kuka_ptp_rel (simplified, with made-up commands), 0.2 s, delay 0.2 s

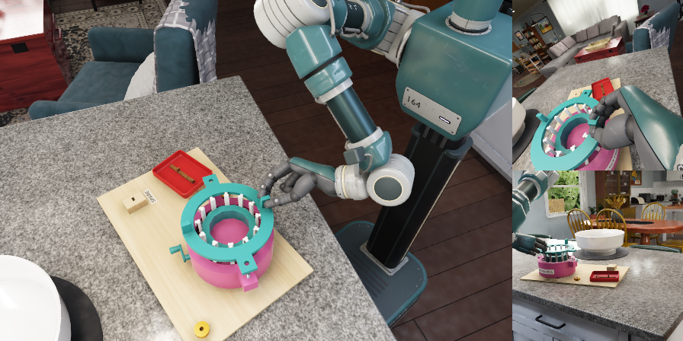R joints 117 0 -125 111 -99 111 47, 503 -42 152, 83 -22 -52, -25 -97 1, 4, tips 15 39 124, 23 58 125, 5 58 124, -10 41 57, -20 38 54. Torso joints 718. Base. Camera 785 282 721, -41 -52 -75, -78 62 -1

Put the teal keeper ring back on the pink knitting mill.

PTP_REL {A1 0.02, A2 0.16, A3 0.14, A4 0.21, A5 0.16, A6 0.01, A7 -0.01}
GRIP(0.0)
